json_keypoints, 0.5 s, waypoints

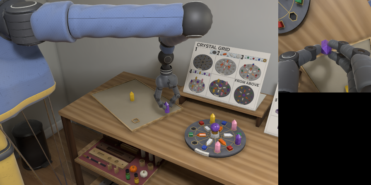R 652 -374 143, -1 -1 -100, -77 64 0, 13, tips 0 -17 176, 15 18 178, -15 19 178. Base. Camera -412 -1238 981, 62 62 -48, 68 -73 -7
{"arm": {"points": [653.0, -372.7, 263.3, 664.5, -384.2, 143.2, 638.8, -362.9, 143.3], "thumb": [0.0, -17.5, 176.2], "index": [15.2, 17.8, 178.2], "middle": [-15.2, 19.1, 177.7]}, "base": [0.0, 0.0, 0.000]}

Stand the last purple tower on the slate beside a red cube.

{"arm": {"points": [692.4, -482.2, 228.0, 697.1, -491.1, 108.0, 684.6, -475.4, 108.0], "thumb": [0.0, -9.4, 173.2], "index": [15.2, 10.6, 176.0], "middle": [-15.2, 12.8, 175.2]}, "base": [0.0, 0.6, 0.000]}
